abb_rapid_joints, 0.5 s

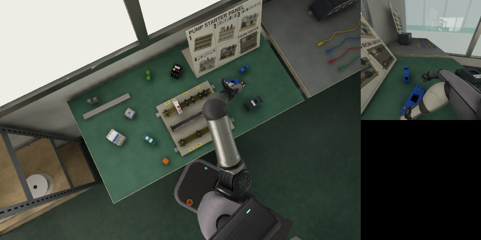R joints 124 36 -45 106 57 31 60, 220 -638 51, 35 -61 -71, -87 -49 0, 81, tips 13 -10 103, 20 89 104, 5 90 105, -8 34 55. Torso joints 805. Base. Camera 297 -139 1204, 7 -15 -99, -89 -45 0
MoveAbsJ [123.5,36.1,-44.6,105.7,57.0,31.3,60.4], vmax, fine, tool0;
g_MoveTo 80.6;
Set_thumb [12.7,-10.5,103.3];
Set_index [19.8,89.4,104.2];
Set_middle [5.3,89.7,104.8];
Set_ring [-8.3,33.8,55.1];
Set_torso [805.1];
Set_base [0.0,0.0,0.0];

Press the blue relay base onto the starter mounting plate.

MoveAbsJ [120.8,37.7,-42.3,103.5,58.0,31.9,60.3], vmax, fine, tool0;
g_MoveTo 80.0;
Set_thumb [12.9,-10.9,102.8];
Set_index [20.5,89.2,104.3];
Set_middle [5.2,89.7,104.8];
Set_ring [-8.3,33.9,54.8];
Set_base [-0.2,0.0,0.0];
